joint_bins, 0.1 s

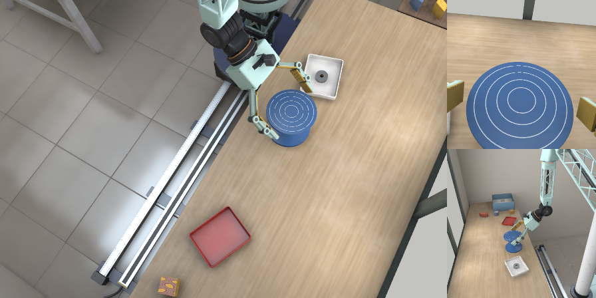R joints -19 47 132 115 47 1, 585 427 105, 9 73 -67, 99 -12 0, 176. Torso joints 165. Camera 1079 569 1139, -27 -24 -93, -51 86 -8

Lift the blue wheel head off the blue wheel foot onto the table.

128 128 128 128 128 128 200 128
